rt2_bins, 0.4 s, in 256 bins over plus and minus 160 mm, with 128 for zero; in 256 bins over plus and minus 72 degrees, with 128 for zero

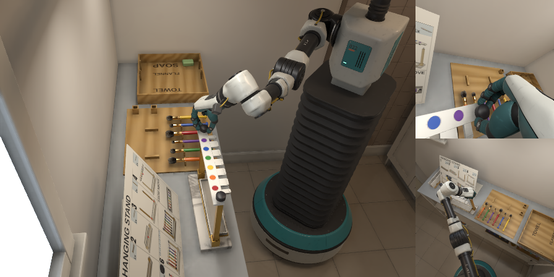R 664 -257 259, -1 1 -100, 9 -100 -1, 20, tips 15 29 124, 24 64 125, 6 65 125, -9 40 58, -21 41 53. Base. Camera 1378 243 1016, -61 -41 -68, -60 80 6

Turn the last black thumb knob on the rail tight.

0 128 128 128 127 127 139 190 127 118 130 129 133 129 128 134 130 128 127 129 128 127 128 128 128 128
